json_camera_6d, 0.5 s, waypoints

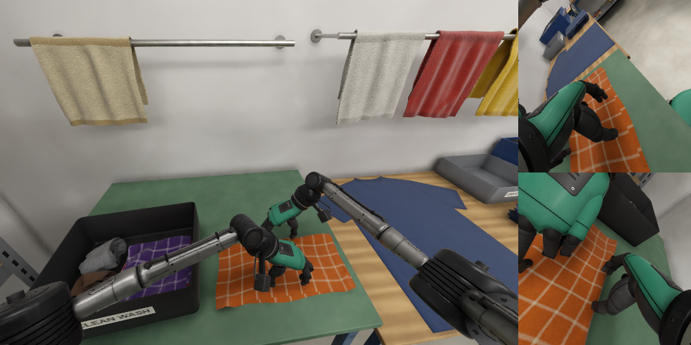R 65 207 660, 0 83 55, -99 7 -11, 66, tips 15 6 124, 24 87 125, 7 88 125, -10 40 66, -21 39 60. L 76 284 542, -1 83 55, -99 7 -13, 66, tips 15 -7 125, 23 -87 126, 7 -87 125, -10 -40 66, -21 -39 59. Base. Head -9 31. Camera 1435, 0 -84 -55
{"right": {"position": [0.065, 0.207, 0.660], "rotation": [0.129, 0.546, -0.828, -0.992, 0.072, -0.106], "gripper": 0.066, "thumb": [0.015, 0.006, 0.124], "index": [0.024, 0.087, 0.125], "middle": [0.007, 0.088, 0.125], "ring": [-0.010, 0.040, 0.066], "little": [-0.021, 0.039, 0.060]}, "left": {"position": [0.076, 0.284, 0.542], "rotation": [0.150, 0.546, -0.824, -0.989, 0.075, -0.131], "gripper": 0.066, "thumb": [0.015, -0.007, 0.125], "index": [0.023, -0.087, 0.126], "middle": [0.007, -0.087, 0.125], "ring": [-0.010, -0.040, 0.066], "little": [-0.021, -0.039, 0.059]}, "base": [0.000, 0.000, 0.000], "head": [-0.150, 0.549]}

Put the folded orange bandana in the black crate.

{"right": {"position": [0.061, 0.225, 0.672], "rotation": [0.129, 0.546, -0.828, -0.992, 0.072, -0.107], "gripper": 0.066, "thumb": [0.015, 0.007, 0.124], "index": [0.024, 0.087, 0.125], "middle": [0.007, 0.088, 0.126], "ring": [-0.010, 0.041, 0.066], "little": [-0.021, 0.039, 0.060]}, "left": {"position": [0.077, 0.304, 0.551], "rotation": [0.158, 0.545, -0.824, -0.987, 0.086, -0.133], "gripper": 0.066, "thumb": [0.015, -0.007, 0.125], "index": [0.023, -0.087, 0.126], "middle": [0.007, -0.088, 0.125], "ring": [-0.010, -0.040, 0.065], "little": [-0.022, -0.039, 0.060]}, "base": [0.000, 0.000, 0.000], "head": [-0.150, 0.549]}
